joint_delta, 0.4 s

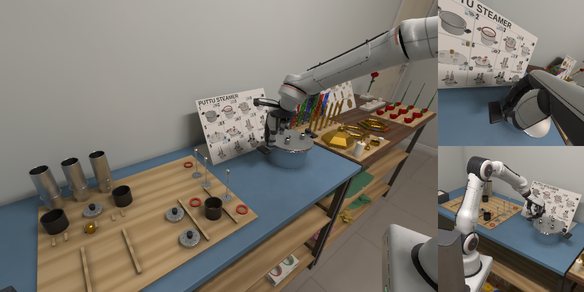R joints 18 17 105 -54 43 64, 626 -267 134, 1 1 -100, 45 -89 -1, 17, tips 21 48 176, 33 87 178, 9 86 177, -15 61 79, -31 59 72. Torso joints 527. Base. Camera 383 532 571, 46 -73 -50, -84 -54 2

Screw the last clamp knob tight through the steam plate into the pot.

R446628311408899702485t501509498i499494498m499495499r500500500l501500501
